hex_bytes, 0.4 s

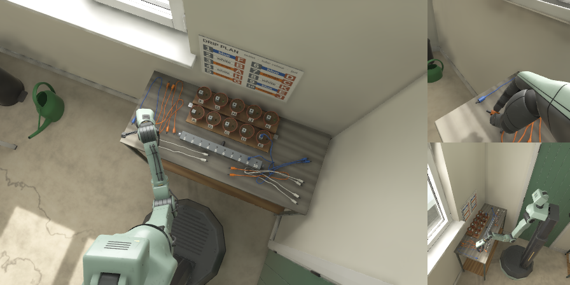R -364 1442 454, -25 97 -6, -7 4 100, 0, tips 20 40 149, 22 67 151, 8 53 81, -14 50 72. Base. Camera 1519, 0 97 24, 100 0 0

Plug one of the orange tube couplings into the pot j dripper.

7F390183974F81FB67FFF80281C7F98007F47FA8008117D57FF81B7CD800800800
